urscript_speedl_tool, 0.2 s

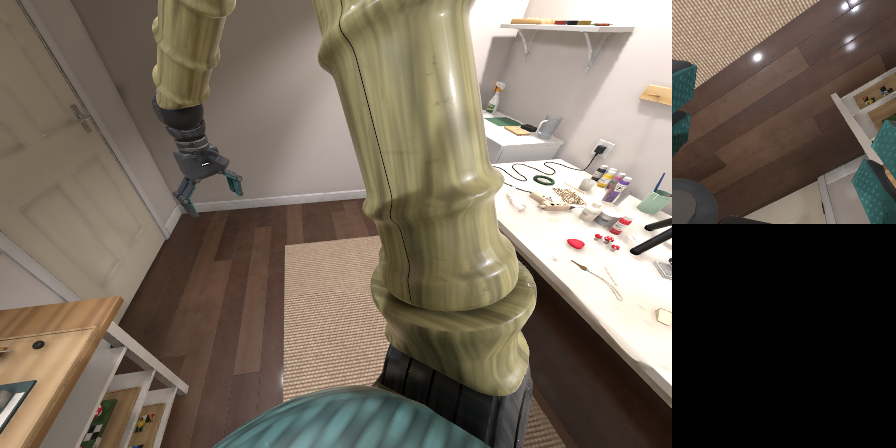R -316 369 525, 0 100 0, -66 0 -75, 112. Base. Head -49 40. Camera 660, 0 65 76, 100 0 0

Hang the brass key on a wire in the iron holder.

speedl(in_tool([0.001, 0.002, -0.001, 0.00, 0.00, 0.00]), a=5)
rq_move(0)
set_base([0.002, -0.001, 0.57])
set_head([0.00, 0.00])
